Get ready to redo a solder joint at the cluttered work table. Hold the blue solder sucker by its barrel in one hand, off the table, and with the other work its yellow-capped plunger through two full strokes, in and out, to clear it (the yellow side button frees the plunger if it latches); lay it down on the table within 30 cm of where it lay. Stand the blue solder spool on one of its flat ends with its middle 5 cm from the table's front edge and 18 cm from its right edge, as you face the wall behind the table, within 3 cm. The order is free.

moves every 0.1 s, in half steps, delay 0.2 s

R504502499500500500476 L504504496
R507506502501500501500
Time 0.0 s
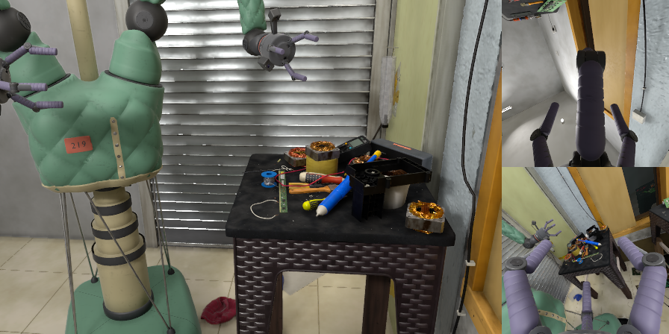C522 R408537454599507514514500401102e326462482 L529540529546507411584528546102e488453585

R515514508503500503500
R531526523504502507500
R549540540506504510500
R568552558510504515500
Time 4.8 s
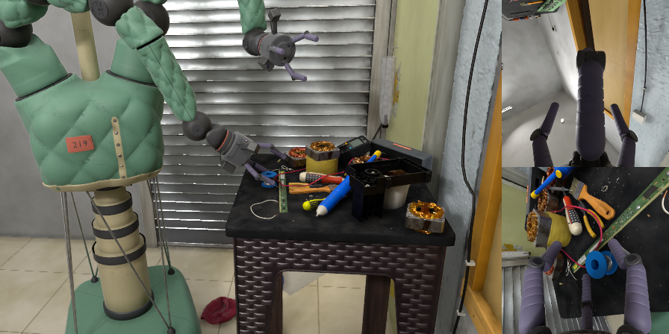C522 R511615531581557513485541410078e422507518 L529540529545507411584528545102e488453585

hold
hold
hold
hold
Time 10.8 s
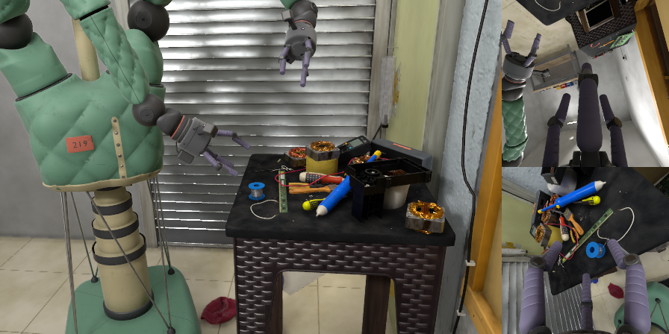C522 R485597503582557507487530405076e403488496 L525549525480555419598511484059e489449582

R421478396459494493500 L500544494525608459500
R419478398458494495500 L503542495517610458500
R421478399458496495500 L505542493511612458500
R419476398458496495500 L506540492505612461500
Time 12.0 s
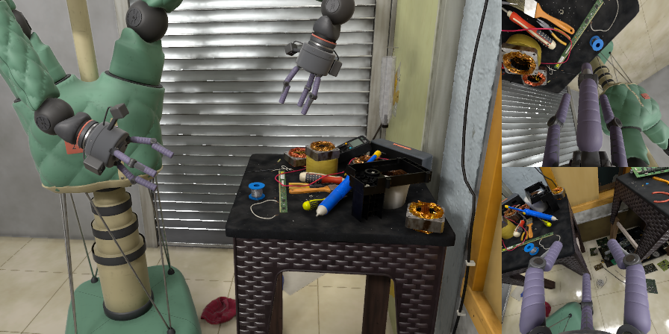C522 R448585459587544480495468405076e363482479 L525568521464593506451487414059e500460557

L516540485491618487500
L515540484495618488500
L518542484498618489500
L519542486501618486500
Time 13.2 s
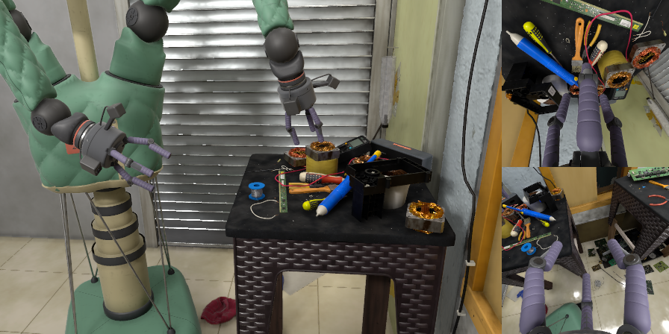C522 R447585458588544480495466406076e362482479 L533587516534592518443505582059e495463546

L519532483500576457500e424532559
L519530483497570454500e418542565
L527540482495558456500e429558555
L537556478495544461500
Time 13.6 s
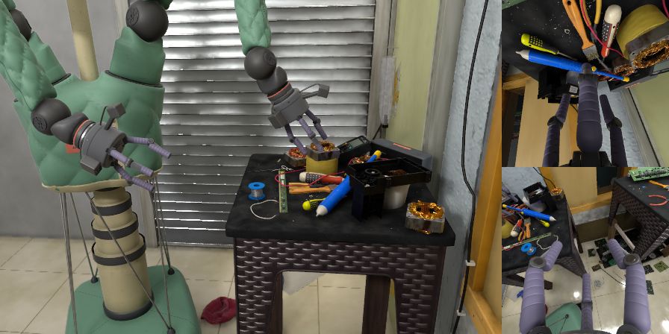C522 R447585458588544480495466406076e362482479 L536592513557582497490511599059e489469551

L542566478496528471500
R504504496 L541562482497514481500
L530544489
hold
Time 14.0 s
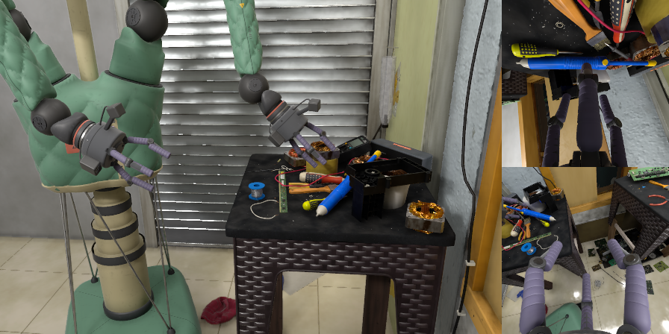C522 R447585458587544480495466406076e362482479 L541600510569569479518511598059e484482555

hold
L507506499
hold
hold
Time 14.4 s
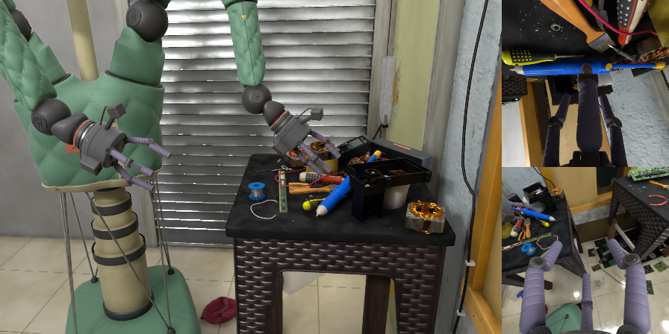C522 R448585458588544480495466406076e362482479 L543604509571566478519512597059e486488554

hold
hold
R502504496
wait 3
L512514495
L522524491
L538542485
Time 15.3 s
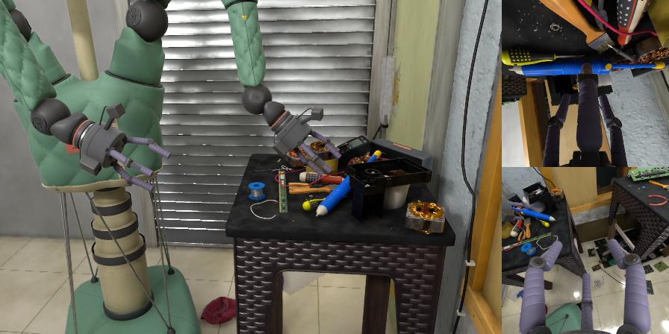C522 R447585458588544480495466406076e362482479 L544604509571566478519512597059e486489554

L551552482
L555554480
L549548483
L539538487
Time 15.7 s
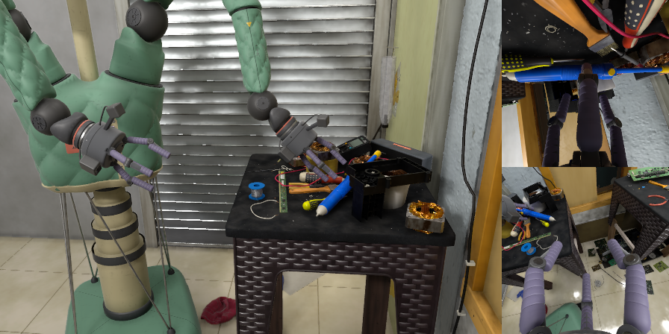C522 R447585458587544480495466406076e362482479 L548609508571566478519512598059e489494552

L530528489
L520518493
hold
hold
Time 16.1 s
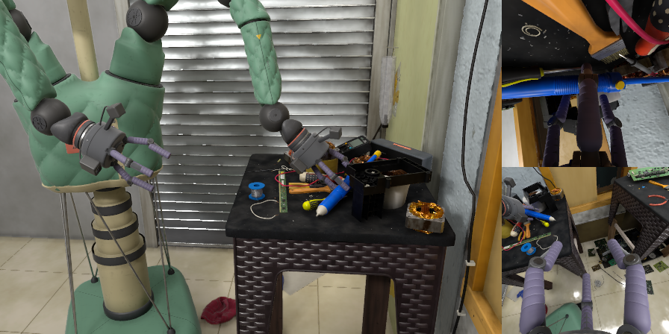C522 R447585458587544480495466406076e362482479 L555615506571566478519512598059e493501549

hold
L503506497500500500460
L503506497500500500460
L503506497500500500460
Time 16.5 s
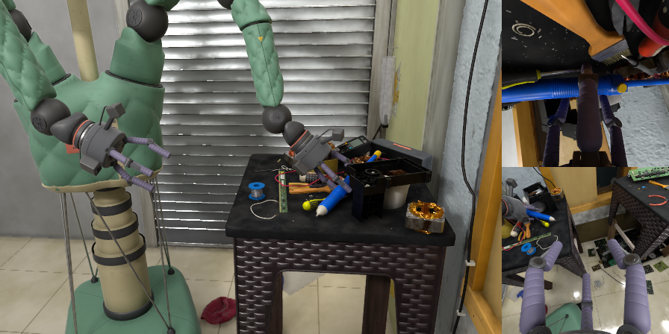C522 R447585458588544480495466406076e362482479 L556616505571566478519512597059e493502549

hold
L504504499501500501460
L506504497501500501460
L506504497500500500490
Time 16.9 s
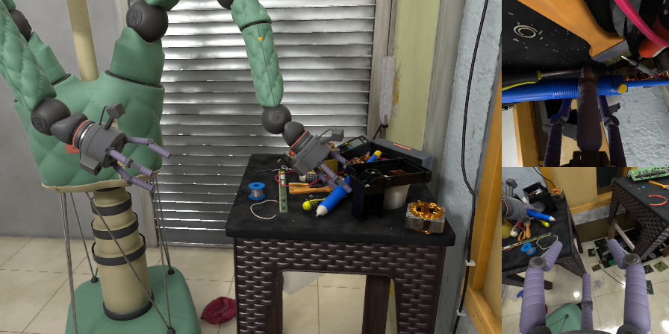C522 R447585458588544480495466406076e362482479 L555616505572566478519512597043e493502549

L506504497500500500490
L503504497500500500490
hold
hold
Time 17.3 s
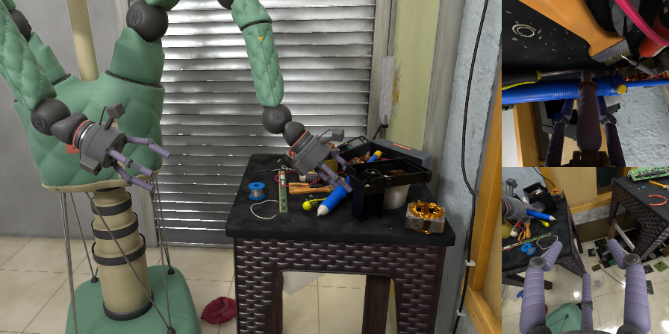C522 R447585458588544480495466406076e362482479 L556616505571566478519512597041e493502549

hold
hold
hold
L506506497
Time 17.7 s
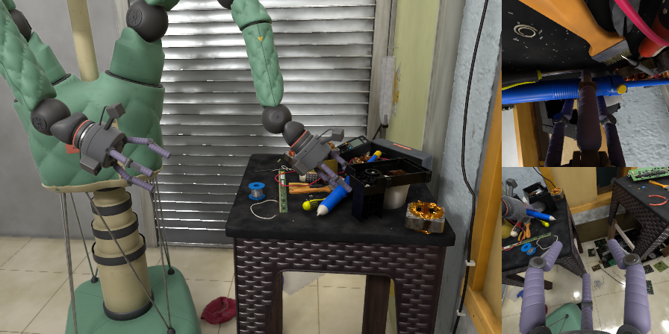C522 R447585458588544480495466406076e362482479 L555616505571567478519512597041e493502549

L507508496
L509508495
L507508496
hold
